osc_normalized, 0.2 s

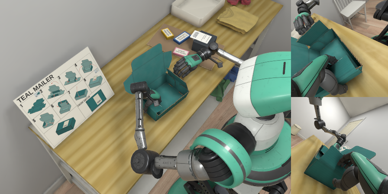R 508 -145 92, 19 61 -77, 3 78 62, 45, tips 15 16 124, 21 75 125, 4 78 126, -12 78 121, -28 80 109. L 493 83 24, -1 19 -98, 1 98 19, 61, tips 15 -8 124, 22 -85 125, 4 -83 125, -13 -80 121, -27 -87 109. Base. Camera -33 614 1149, 43 -40 -81, -67 -74 1

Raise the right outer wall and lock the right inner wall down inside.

[0.023, 0.122, -0.057, -0.018, -0.065, 0.017, 0.03, 0.000, 0.000, 0.000, 0.000, 0.009, 0.000, 0.000, -0.007, 0.001, 0.000, 0.000, 0.000, 0.000, 0.000, 0.000, 0.000, 0.000, 0.000, 0.000, 0.000, 0.000, -0.26, 0.000, 0.000, 0.000, 0.000, 0.000, 0.000, 0.000, 0.000, 0.000, 0.000, 0.000, 0.000, 0.000, 0.000, 0.000, 0.000, 0.000, 0.000]
